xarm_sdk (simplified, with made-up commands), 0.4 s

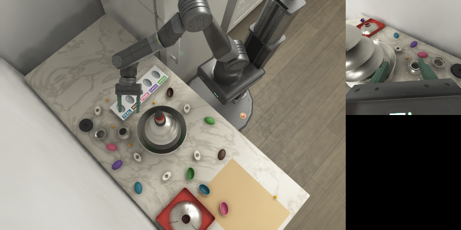R 622 -76 175, 52 65 -54, 78 -63 0, 71. Camera 672 336 1266, -17 -24 -96, -81 59 0
arm.set_servo_cartesian([621.5, -76.1, 175.2, -179.9, -57.0, 51.1])
arm.set_gripper_position(546)

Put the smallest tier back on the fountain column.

arm.set_servo_cartesian([677.2, -81.2, 94.6, -180.0, -57.0, 52.9])
arm.set_gripper_position(569)
